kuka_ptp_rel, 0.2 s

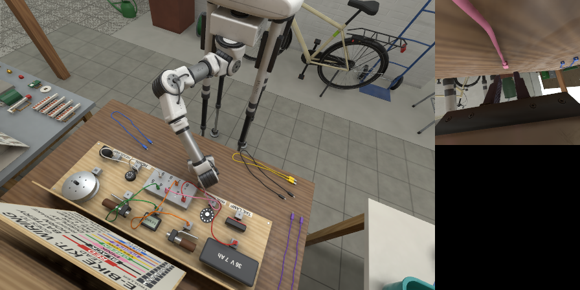R joints 20 103 -128 93 -57 104 -162, 607 29 842, -62 -54 -58, 66 -75 0, 27. Torso joints 640. Base. Camera 1041 255 1658, -54 -16 -83, -41 91 9

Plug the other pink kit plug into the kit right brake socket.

PTP_REL {A1 -0.30, A2 -0.77, A3 -1.68, A4 0.02, A5 -0.37, A6 -1.84, A7 -0.21}
